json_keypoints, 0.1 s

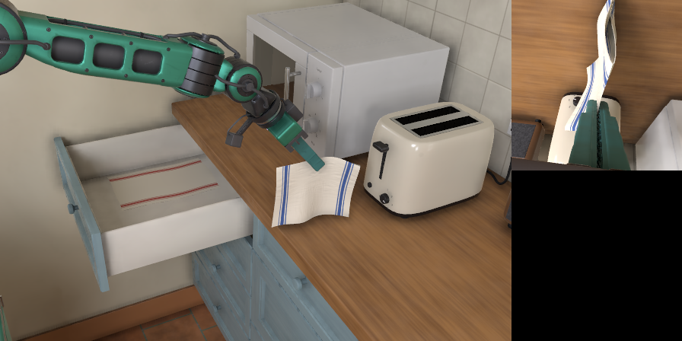R 1013 -62 1046, 64 -4 -77, 7 100 0, 2. Camera 446 -892 1641, 39 76 -53, 90 -45 2
{"arm": {"points": [936.1, -56.4, 1137.5, 1012.3, -72.5, 1045.5, 1013.7, -50.6, 1045.5]}}

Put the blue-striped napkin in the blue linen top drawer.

{"arm": {"points": [935.0, -56.8, 1139.1, 1011.4, -72.1, 1047.3, 1012.7, -51.9, 1047.3]}}
